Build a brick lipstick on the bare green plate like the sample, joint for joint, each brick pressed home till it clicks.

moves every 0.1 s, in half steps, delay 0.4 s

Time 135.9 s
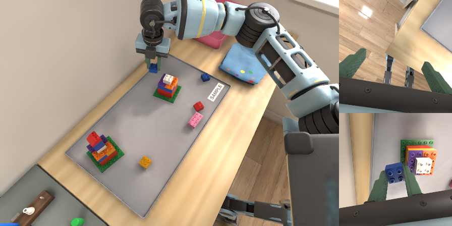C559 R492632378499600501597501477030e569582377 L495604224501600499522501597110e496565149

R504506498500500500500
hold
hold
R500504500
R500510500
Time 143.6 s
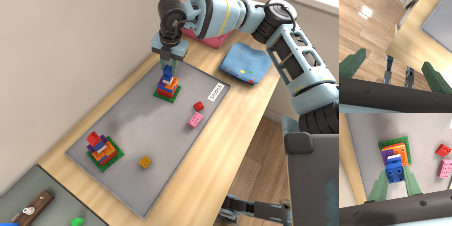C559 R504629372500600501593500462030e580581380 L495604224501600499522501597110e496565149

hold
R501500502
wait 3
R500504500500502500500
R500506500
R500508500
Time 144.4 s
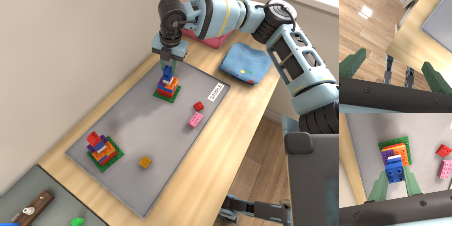C559 R504629373500600501593500462030e581581380 L495604224501600499522501597110e496565149

R499508498
R500508500
R500510500
R500512500
R500516500
R500522500
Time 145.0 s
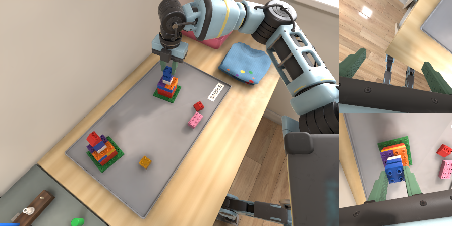C559 R504631373500600501592500462030e581582380 L495604224501600499522501597110e496565149

R500524500
R500524500
hold
R500524500497500499500
hold
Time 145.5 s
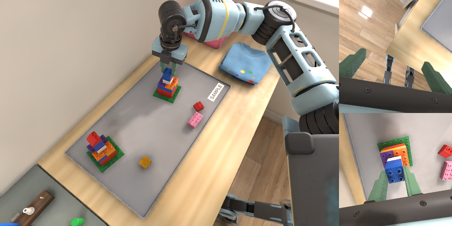C559 R504632373499600501592501462030e581583380 L495604224500600499522501597110e496565149

hold
R500512500
R500502500497500499512
R500500500
hold
R502496499501500502500
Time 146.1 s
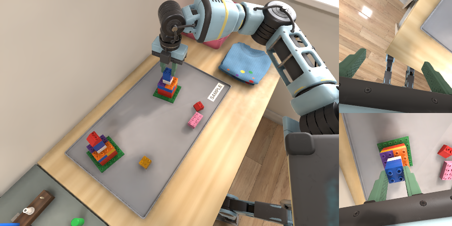C559 R504632373500600501592500462030e580583380 L495604223500600499522501597110e496565149

R500498500
hold
hold
hold
R502476499500506500500
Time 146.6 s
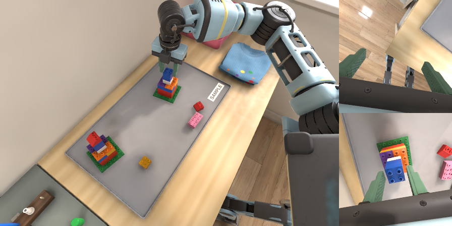C559 R504632373500600500592500462042e581583380 L495604224501600499522501597110e496565149

R507452495500514500503
R529450482500522500500
R554466467500528500500e542492507
R570496460500532500500
R575526456500532500500
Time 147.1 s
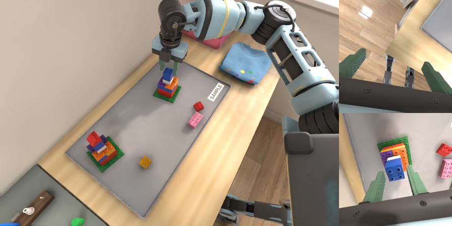C559 R504629373500600500591500459042e581582380 L495604224501600499522501597110e496565149

R573546457499530498500
R569554458497530499500
R566562462498532501500
R560566467500532500500
R545572473499530498500
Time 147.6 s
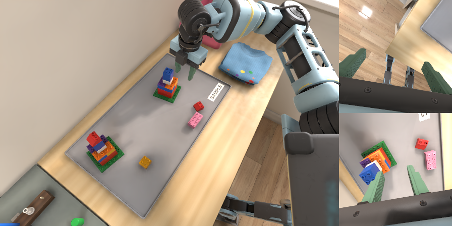C559 R520627363500600501577501436045e592583382 L495604224501600499522501597110e496565149

R531576481499528498500
R518566491500524500500
R507548497500518500500
R500524500
R498508501500502500500
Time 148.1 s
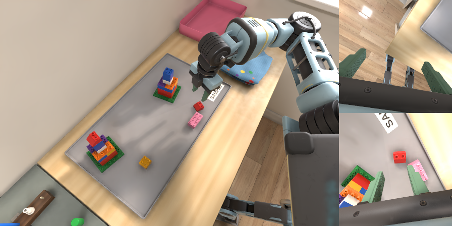C559 R536644354500600500555500417045e606590383 L495604224501600499522501597110e496565149

hold
R500500500
R502502499
R504508498498500501500
R505516496
R503522497
R502524499
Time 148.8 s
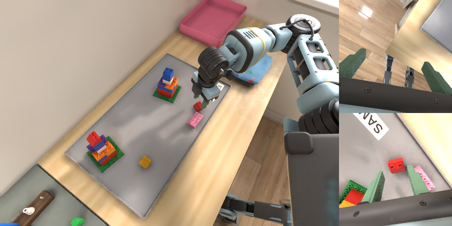C559 R537653353500600501546500411045e608592382 L495604224501600499522501597110e496565149

R500522500501500502500
R500518500
R500512500
hold
hold
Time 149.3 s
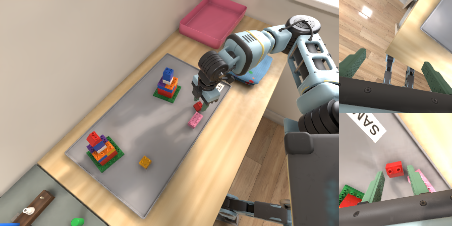C559 R538657353500600500546500411045e608593382 L495604224501600499522501597110e496565149

R500500500500500500475
hold
hold
hold
hold
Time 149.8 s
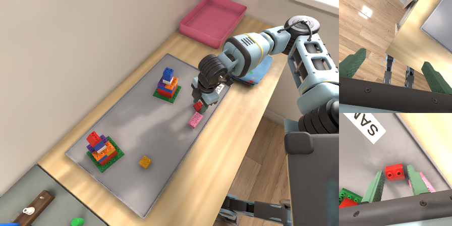C559 R538660353499600500546500411045e608593382 L495604224501600499522501597110e496565149

hold
R496476502500494500500
R492450506500486500500
R479428513500478500500
R467418520499472498500
R456418525499470498500
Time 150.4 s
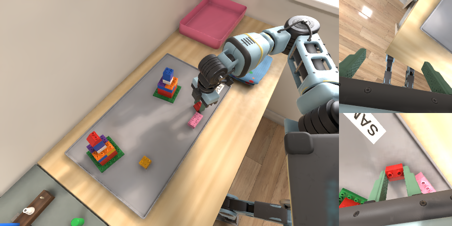C559 R538660353499600500546500411030e608593382 L495604224501600499522501597110e496565149

R449420529502468499500e455470501 Le500500500
R445426534502468499500e450466499
R444428536500470500500e451466496
R440436538500470500500
R436442539502470499500
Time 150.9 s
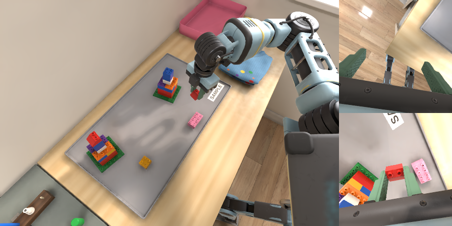C559 R531642357500600499563500423030e604590383 L495604224501600499522501597110e496565149

R431460542502468499500
R434484540501470502500
R453510528501476502500
R476528514503482501500
R493524505502490499500
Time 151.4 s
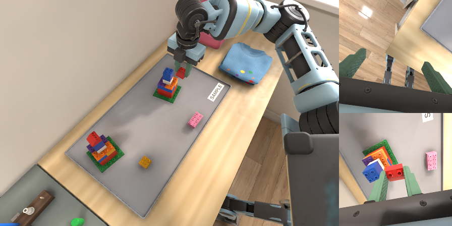C559 R515623367500600500583499444030e589581382 L495604224501600499522501597110e496566149

hold
hold
hold
R498504501
R498508501500502500500
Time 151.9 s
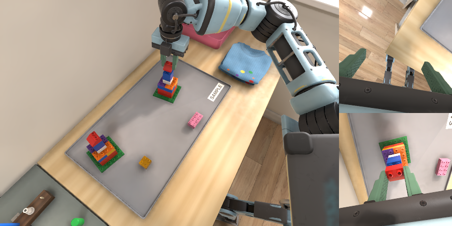C559 R504625373501600501592500462030e580580380 L495604224501600499522501597110e496566149

R500510500
R500508500
R500508500
R500508500
R500512500
R500516500
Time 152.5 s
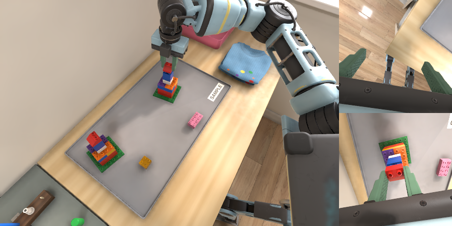C559 R504626373501600500592500461030e580581380 L495604224501600499522501597110e496566149

R500522500
R500526500
hold
hold
hold
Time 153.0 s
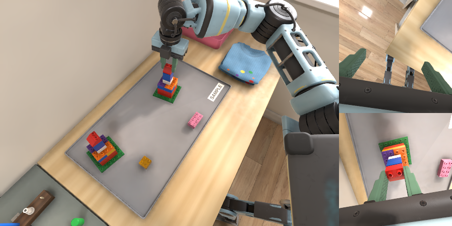C559 R504628373500600501592500461030e580581380 L495604224500600499522501597110e496566149

R501532502
R501538502
R501540502
R500538500499500498500
R500524500
R500508500
R500498500e502494499
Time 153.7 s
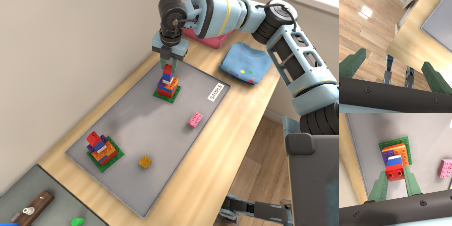C559 R504628373500600501592501461030e580582380 L495604223500600499522500597110e496566149

R500492500e499488498
R500490500
hold
hold
hold
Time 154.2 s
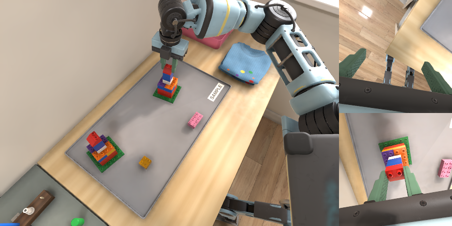C559 R504628373500600500592500461030e581581380 L495604224501600499522501597110e496566149

R500504500
R500510500
hold
R502500499500500500512
hold
R500500500
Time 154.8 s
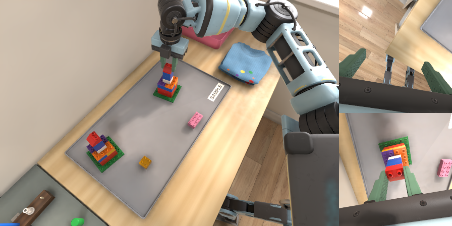C559 R504627373500600500592500461030e580580380 L495604224501600499522501597110e496566149

hold
hold
hold
R502478499
R503454497
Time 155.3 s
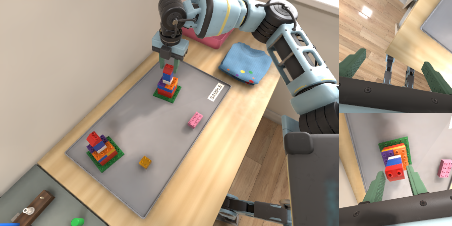C559 R504628373500600500592500461042e581581380 L495604224501600499522501597110e496566149

R514434488
R529432477
R549446462
R563468453
R567486448
R562496451
